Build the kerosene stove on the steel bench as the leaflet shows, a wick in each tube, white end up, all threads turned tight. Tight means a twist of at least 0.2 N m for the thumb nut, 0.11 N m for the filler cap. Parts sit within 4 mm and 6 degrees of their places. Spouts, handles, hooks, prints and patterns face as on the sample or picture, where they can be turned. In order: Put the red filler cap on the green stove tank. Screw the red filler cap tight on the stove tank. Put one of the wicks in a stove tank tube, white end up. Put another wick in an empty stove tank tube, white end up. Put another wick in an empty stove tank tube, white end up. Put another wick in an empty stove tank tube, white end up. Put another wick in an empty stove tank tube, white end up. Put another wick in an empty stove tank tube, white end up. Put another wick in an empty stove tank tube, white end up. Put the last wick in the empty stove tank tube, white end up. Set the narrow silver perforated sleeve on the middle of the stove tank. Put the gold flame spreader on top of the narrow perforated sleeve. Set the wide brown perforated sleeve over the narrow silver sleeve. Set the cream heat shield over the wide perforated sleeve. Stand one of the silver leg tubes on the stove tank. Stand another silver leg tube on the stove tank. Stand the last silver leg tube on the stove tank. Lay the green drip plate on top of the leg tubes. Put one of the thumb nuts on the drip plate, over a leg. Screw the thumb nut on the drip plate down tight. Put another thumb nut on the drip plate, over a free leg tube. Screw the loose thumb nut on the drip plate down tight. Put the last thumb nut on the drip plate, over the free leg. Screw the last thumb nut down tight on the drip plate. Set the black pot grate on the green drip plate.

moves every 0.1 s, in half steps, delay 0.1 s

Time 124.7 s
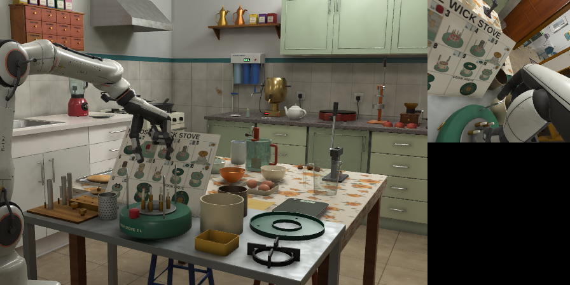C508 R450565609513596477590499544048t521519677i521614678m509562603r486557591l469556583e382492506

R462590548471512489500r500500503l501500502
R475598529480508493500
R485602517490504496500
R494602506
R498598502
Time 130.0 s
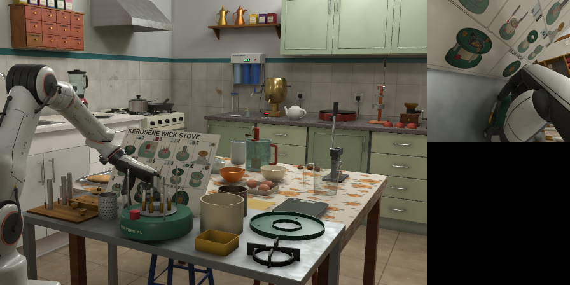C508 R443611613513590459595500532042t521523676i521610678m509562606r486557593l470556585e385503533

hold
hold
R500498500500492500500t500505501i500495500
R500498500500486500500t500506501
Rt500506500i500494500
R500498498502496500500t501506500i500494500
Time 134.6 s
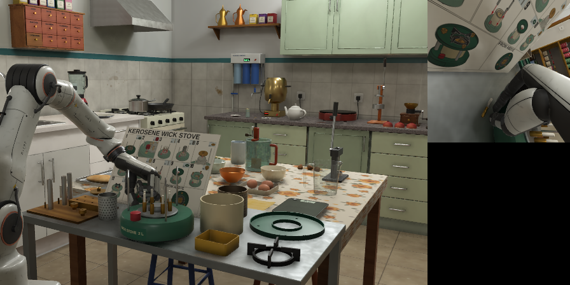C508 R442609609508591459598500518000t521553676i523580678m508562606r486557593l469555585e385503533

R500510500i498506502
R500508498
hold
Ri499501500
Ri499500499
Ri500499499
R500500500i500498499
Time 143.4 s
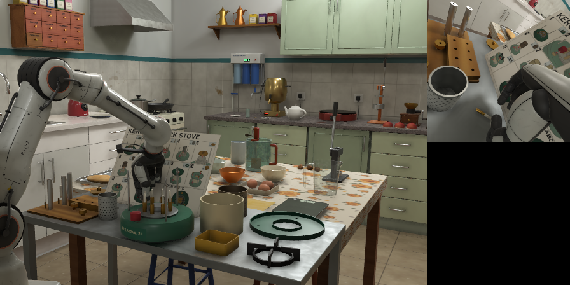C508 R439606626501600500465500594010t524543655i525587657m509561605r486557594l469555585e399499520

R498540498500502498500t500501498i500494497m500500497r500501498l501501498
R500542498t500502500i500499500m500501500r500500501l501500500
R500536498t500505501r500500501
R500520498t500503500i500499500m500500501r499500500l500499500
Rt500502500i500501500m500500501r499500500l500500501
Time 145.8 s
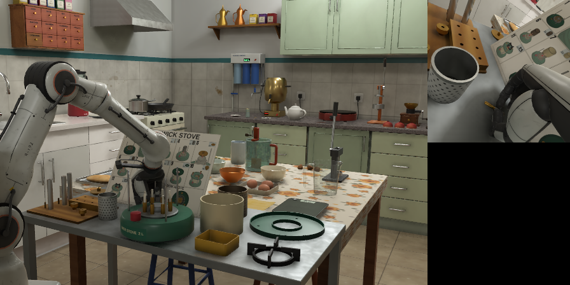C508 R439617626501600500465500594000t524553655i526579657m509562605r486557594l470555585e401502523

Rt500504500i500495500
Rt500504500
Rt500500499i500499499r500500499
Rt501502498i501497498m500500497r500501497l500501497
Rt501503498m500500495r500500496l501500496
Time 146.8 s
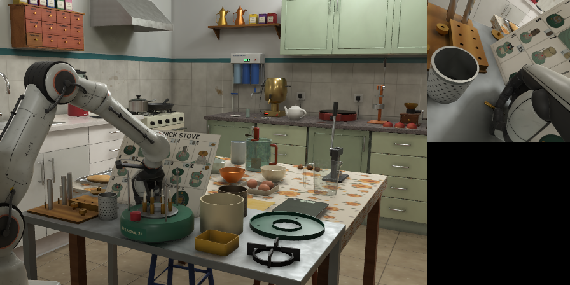C508 R439617626501600500465500594000t524554655i526576657m509562596r486557586l470557578e401502523

Rm500500496r500501496l500501497
Rm500500496r500501496l500501497
Rm500501496l500501497
Rr499502498
R500496498
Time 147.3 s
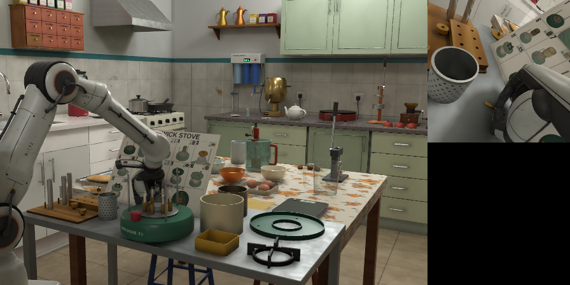C508 R439617626501600500465500594000t525555655i527576657m509563590r486558581l469559573e401502523

R498490498m500501499r499502498l500501499
R498482500
R498480500
R500480498
R500480498
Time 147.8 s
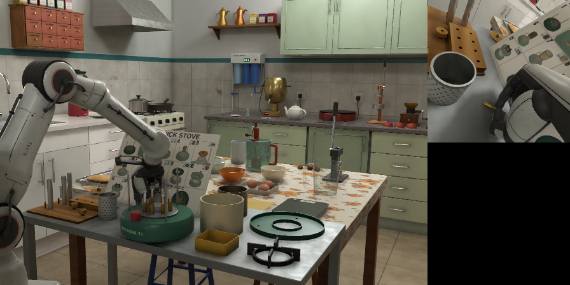C508 R439613626502600500465500594000t525555654i527576657m509564589r485560579l469560572e400501521

R500478498
R500480498
R500482498
R498488498
hold
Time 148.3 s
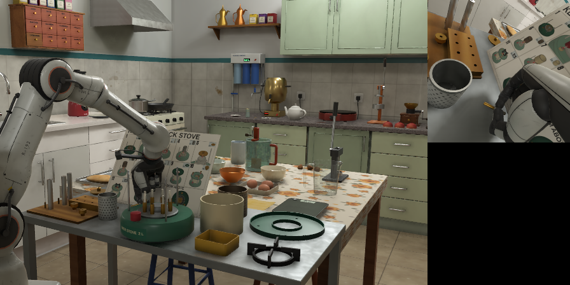C508 R439609626502600500465500594000t525555654i527576657m509564589r485560579l469560572e399500520

hold
hold
hold
R498476498
R494450498
R484434499502502494500
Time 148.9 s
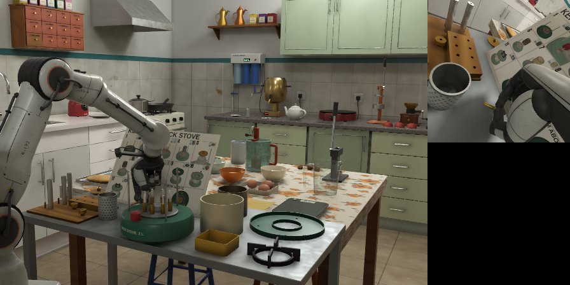C508 R438605626501600500465500594000t525555654i527576657m509564589r485560579l469560572e399499519

R474436497501506488500
R470450495501512480500
R470470497501514472500
R468482497503516468500
R466486498502516466500
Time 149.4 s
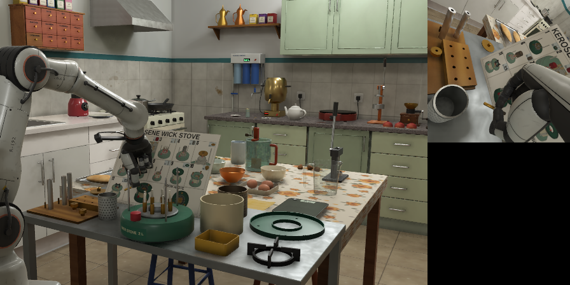C508 R432593626522598501476505597000t525555654i527576657m509564589r485560579l469560572e386493507

R468488497503514470500
R470492499503512474500
R474496499501510476500
R474498501501510478500
R476500499501510478500
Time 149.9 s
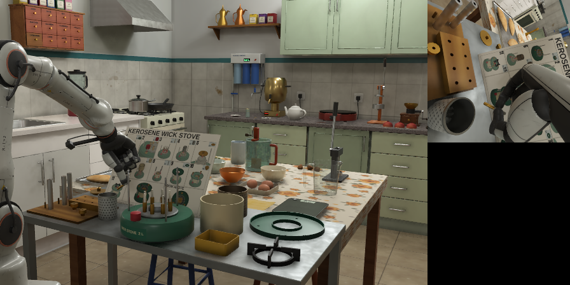C508 R425591626545589498489507599000t525555654i527576657m509564589r485560579l469560572e380491501

R476500499501510478500
R474502499501510478500
R474502501503512476500
R474506499503514474500
R470506499503514470500
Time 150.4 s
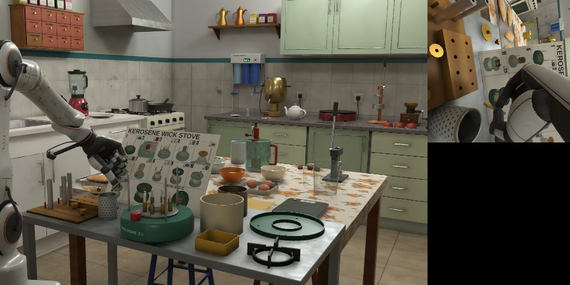C508 R419591626562578494502506600000t525555654i527576657m509564589r485560579l469560572e377491502

R468504501501516468500
R466506501500516466500
R464510502502516466500
R460516502503514468500
R462524502501512476500
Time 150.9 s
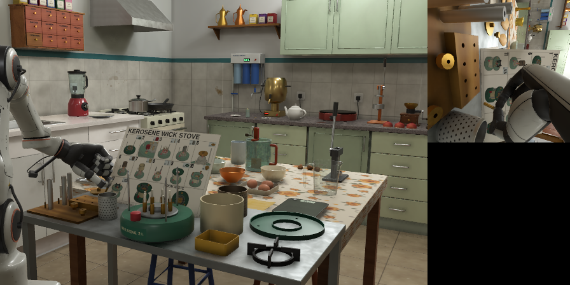C508 R411592626580559487515501599000t525555654i527576657m509564589r485560579l469560572e373493512

R478536499
R492536496498502496500
R502520496
R502506498
hold
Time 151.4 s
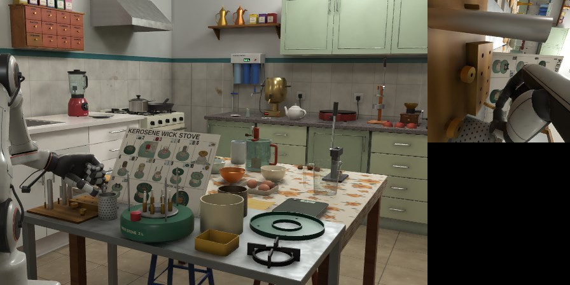C508 R407598626584552484519500598000t525555654i527576657m509564589r485560579l469560572e368497522

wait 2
R502502496
R502504494
R500508496
R498510498
R496510500
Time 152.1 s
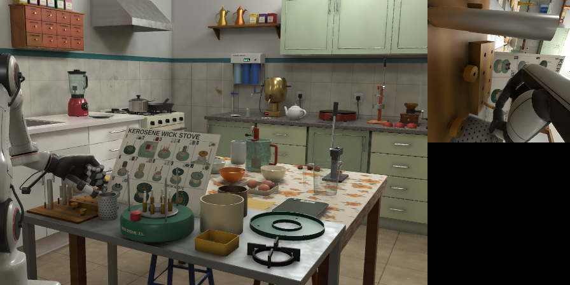C508 R407600625584552484519500598000t525555654i527576657m509564589r485560579l469560572e368498523

R496508498
R498506498
R500504498
hold
R502498498
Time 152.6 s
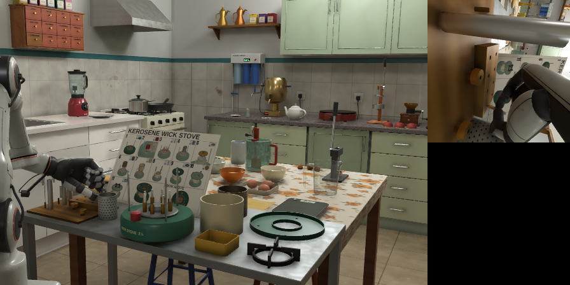C508 R406602626584552484519500598000t525555655i527576657m509564589r485560579l469560572e367498524

hold
hold
hold
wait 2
R500498498
R496500500
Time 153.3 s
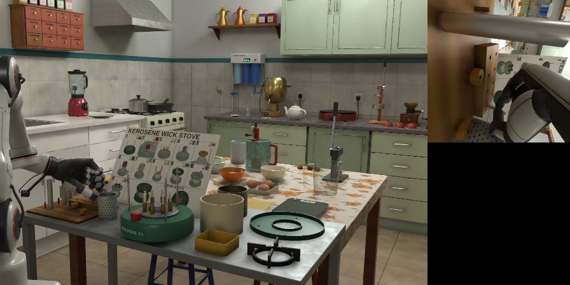C508 R406602626584552484519500598000t525555655i527576657m509564589r485560579l469560572e367498524

R492502500
R488502503
R490502502
R496506500
R502508498i501493496r500501500
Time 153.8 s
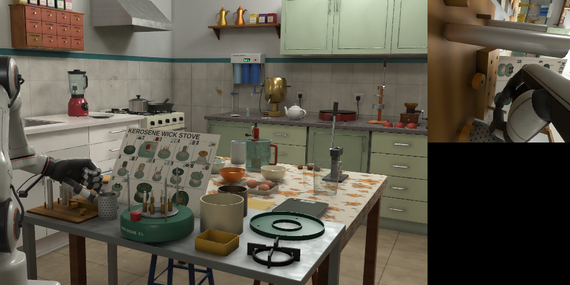C508 R404603626584552484519500598000t525555655i527576657m509564589r485560579l469560572e366499525

R502510498
R502510498
R500508498
R500504498
hold
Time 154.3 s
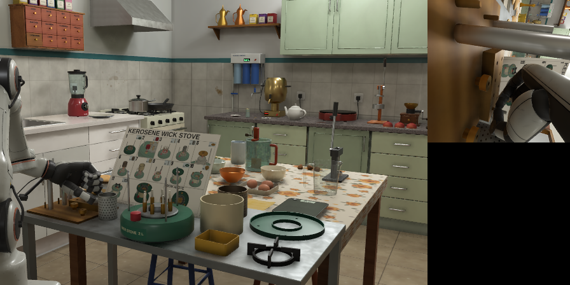C508 R404605626584552484519500598000t524555655i526576657m509564589r486561580l469560572e366500526

hold
R502498498
hold
hold
hold
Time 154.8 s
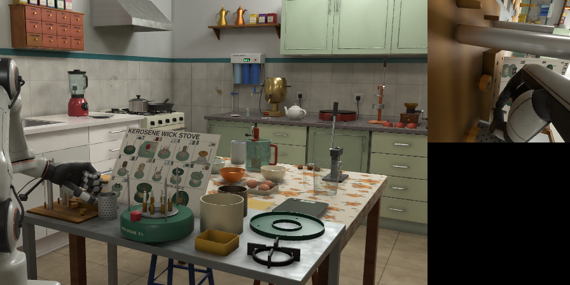C508 R404605626584552484519500598000t524555655i526576657m509564589r486561580l469560572e366500526

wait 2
Rt501503499i501496498
Rt500501500i500499500
Rt500499500i500501500
Rt500498500i500502500
Rt500497500i500503500
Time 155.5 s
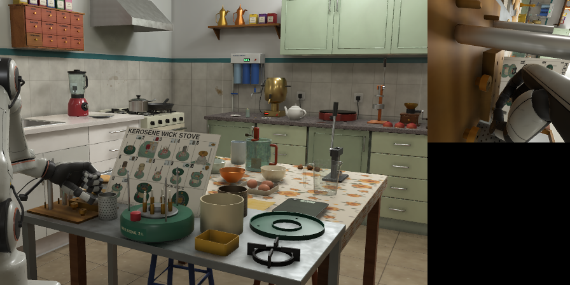C508 R404605626584552484519500598000t524554655i527577657m509564589r486561580l469560572e366500526

Rt500494500i499507500m500499505r500499502l501498503
Rt500492500i498509500m500499508r501495505l500498505
Rt500494500m500499508r500497508l501497508
Rm500501506r500499505
Rm500502505r500500503l500500504
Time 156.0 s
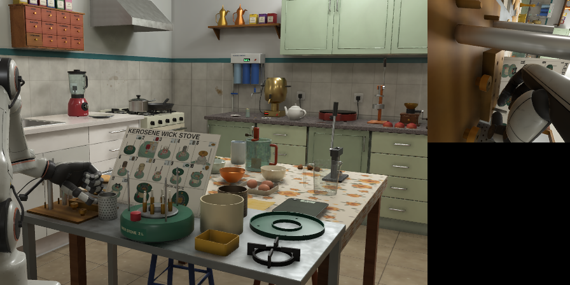C508 R404605626584552484519500598008t524546655i525587657m509563598r486557587l469556580e366500526

Rm500500503r500500503l500500502
Rm500500503l501500502
R494492500m500500503r500500503l501500502
R478478503m500500503r500500503l501500502
R470464503502500504500r500500503
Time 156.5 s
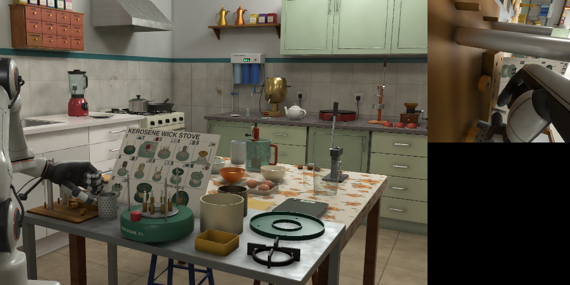C508 R402603627584552484519500598008t524545655i525587657m509563604r486557592l470556583e365500526

R476460503503500514500m499499502l500499501
R488464501505500524500l500499501
R498468498505500532500
R502472498508500536500
R504474498508500538500
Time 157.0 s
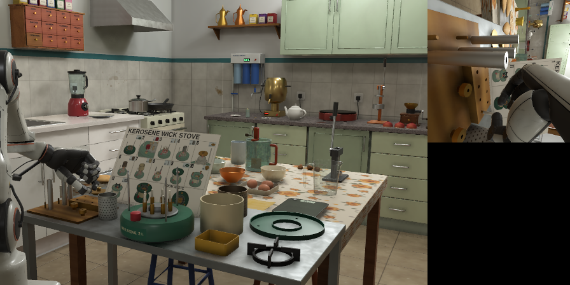C508 R398596627570570486519500598008t524545655i525587657m509562605r486557593l470555585e370495515

R504476496508500538500
R504474498508500538500
R506474498508500538500
R508474498508500538500
R508474496510500536500
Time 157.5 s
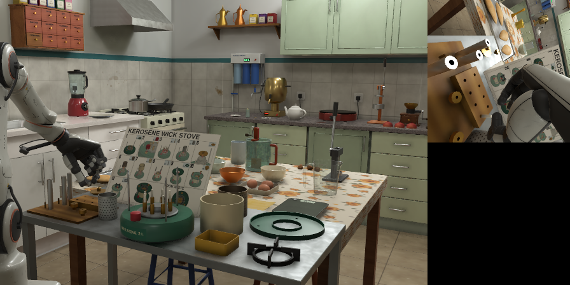C508 R397591627542590491519500598008t524545655i525587657m509562605r486557593l470555585e375491503

R508476496510500536500
R508478496508502538500i501500500
R510478498508502538500
R510478498507500534500
R508476496505500530500i499500500
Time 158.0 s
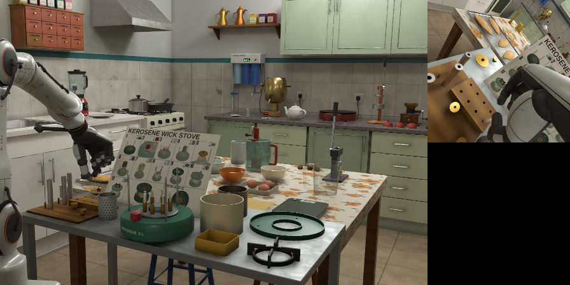C508 R398585627511599498519500598008t524545655i526587657m508562605r486557593l470555585e377490496

R506478498505500524500
hold
R500498498
hold
hold
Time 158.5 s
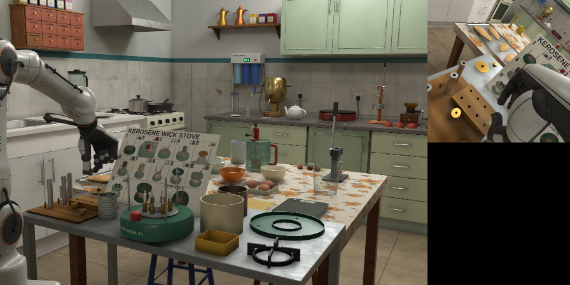C508 R398583627500600500519499598008t524545655i525587657m508562605r486557593l470555585e377490495

Rt500500501i499502502
Rt500492508i497513512
Rt500474520i496534521
Rt500456521i496547516
Rt498454511i499538506
Rt497468500i501519499
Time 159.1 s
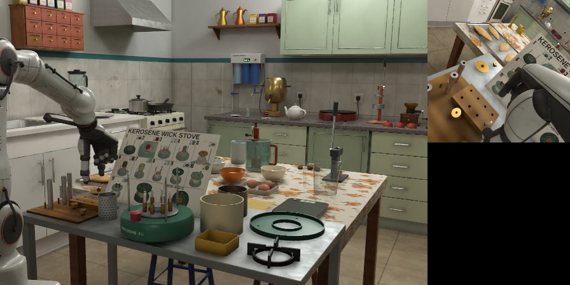C508 R398583627500600500519500598078t524501679i520638679m508562605r486557593l470555585e377490495

Rt498485497i502511498
Rt499493498i501506498
hold
hold
hold
hold
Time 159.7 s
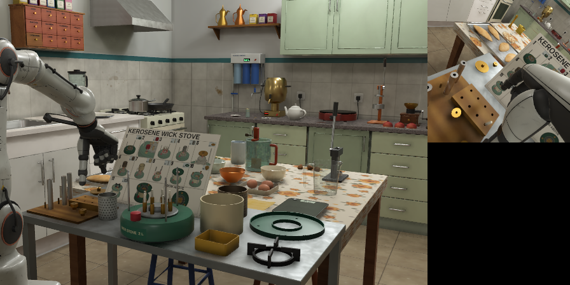C508 R398583627500600500519500598099t521484675i522648676m508562605r486557593l470555585e377490495

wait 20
R500482498t500509501i500488502
R502470498t500515501i500482502
R516484495t500515501i500483501
R530514493t500512500i500487500
R528548495t500513500i500487500
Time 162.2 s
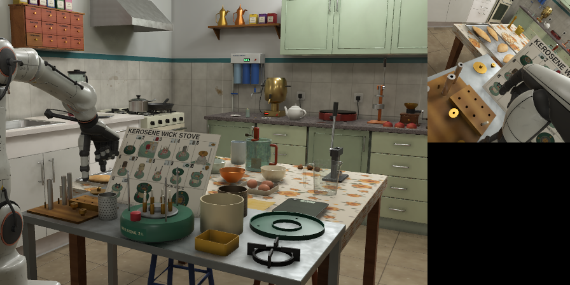C508 R401581627500600500519500598071t522502677i522627678m508562605r486557593l470555585e378490495

R516566497t500513500i500487500
R508560498t500512500i500487500
R502538498t500511500i500488500
R500516498t500510500i500488500
R500504498t500510500i500488500
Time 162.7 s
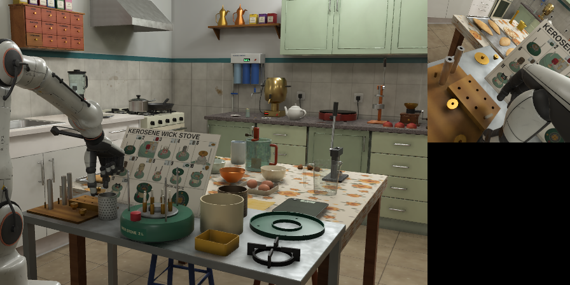C508 R403593626500600500519500598044t522519677i522608678m508562605r486557593l470555585e379491499

Rt500510500i500489500
Rt500510500i500489500
Rt500510500i500488500
Rt500511500i500489500
Rt500511500i500495500
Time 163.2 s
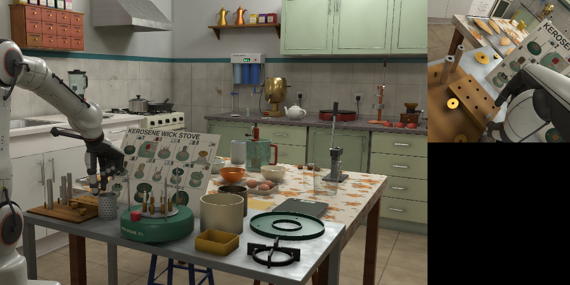C508 R403593626500600500519500598017t522537677i522588678m508562605r486557593l470555585e379491499

Rt500511500i500497500
R500502498t500502499i500495499l501500499
R500504498t500501500i500499500l501500500
R500506500t500501500i500499500
R500506500t500506499i500497499m500500498r500500499l500500499
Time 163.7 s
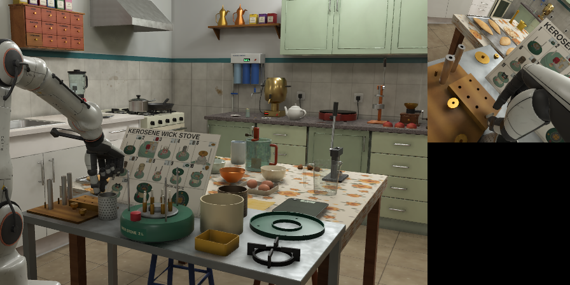C508 R403594626500600500519500598007t522545677i523584678m508562605r486557593l470555584e379491499

R500508498t500502500i500501500m501500500r500500501l500500501
R500512498t499501500m500500501r500500501l500500501
R502520500m500500501
R502522500
R500514498
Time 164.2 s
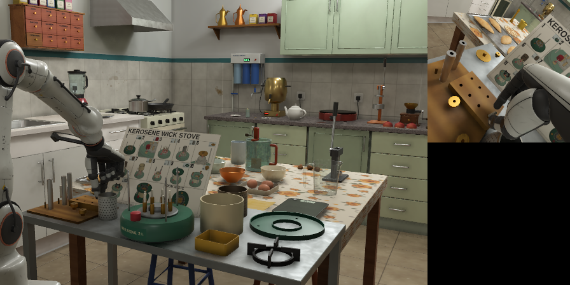C508 R403599627500600500519500598005t521547676i523585678m509562606r486557594l470555585e379491501

R500504498l500500499
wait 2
R500500498t500504500i500496500
hold
R500500498t500504500i500495500
Rt500504500i500496500
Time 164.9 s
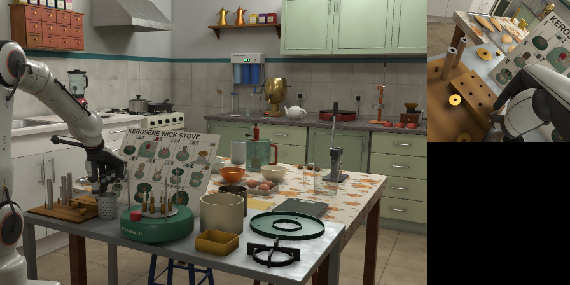C508 R403600627500600500519500598000t521551676i523581678m509562605r486557594l470555584e379491501

Rt500504500i500495500
Rt500504500i500495500
R500496498t501502499i501497499r500500499
R500482498t501508497i501492496m500500496r500501496l501501497
R500462498t501513495i502487494r500500496l501501496
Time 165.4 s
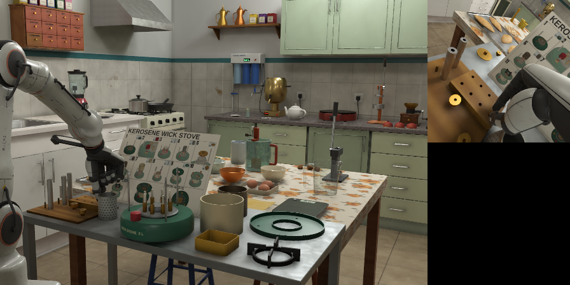C508 R403600626500600500519500598000t521553677i523578679m509562605r486557594l470555584e379491501

R504434496t501515495i502486495m500500495r500500496
R508416492m500500495r500500496l501501496
R515404483r500500496
R525404473m500500496r500501496l500501497
R538410458t502514495m500500496r499501496l500501497
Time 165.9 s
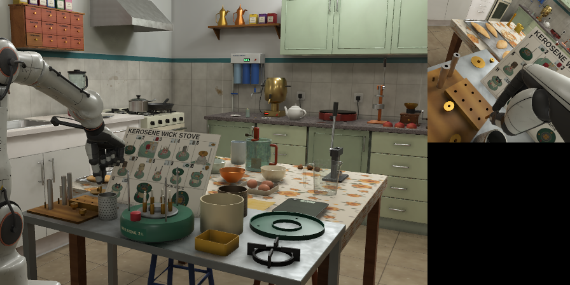C508 R405580624500600501519499598000t521555676i523577678m509562598r486557587l470557578e377490491

R550424446500502500500m500500496r499501496l500501497
R559438435500504500500m500500496r499501496l500501497
R565450429498504500500i503486494m500500496r500501497l500501497
R569458427498504500500
R571460427498504500500m500501497r500502498
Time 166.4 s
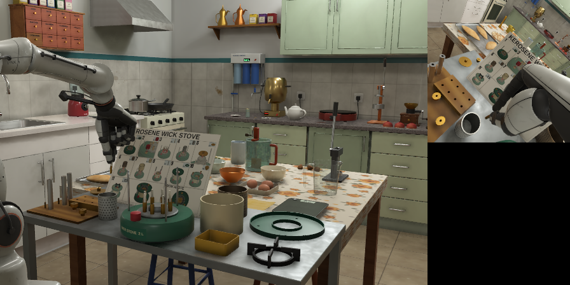C508 R420562608500600502522498598000t521555676i524577678m509563591r486559581l469559573e372490479

R571462427498504498500
R571462425500504498500
R569464425
R571466425498504500500
R571478425
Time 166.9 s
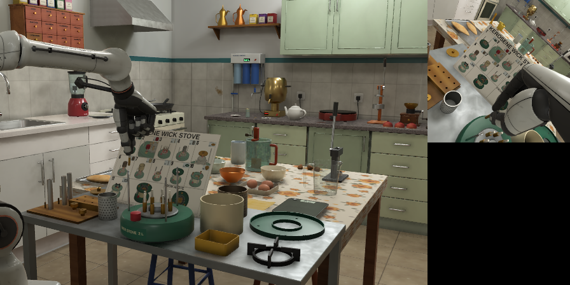C508 R439551589501600504525496597000t521555676i524577677m509564589r486560580l469559572e365491476

R571492425498504498500
R561528435498504498500
R550566450
R529592473
R513598487
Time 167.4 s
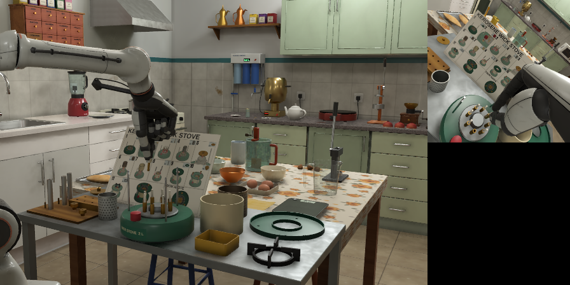C508 R455558572501600504527496596000t521555676i524577677m509564589r486560580l469559572e364491479

R504580494
R502554498
R500526500t503514495i501486495r499501499
Rt503511496i501489496
Rt503510497i501490497
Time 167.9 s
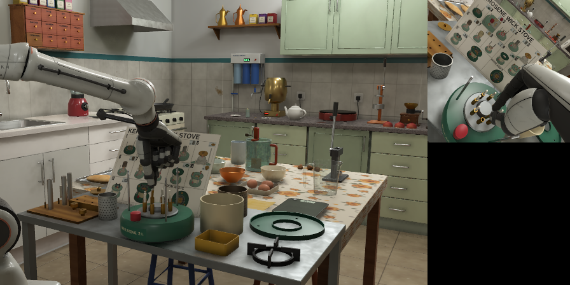C508 R456574572501600503527497596000t521555676i524577677m509564589r486560580l469559572e366491480

Rt502504499i501495498
hold
hold
R500500500t501506499
hold
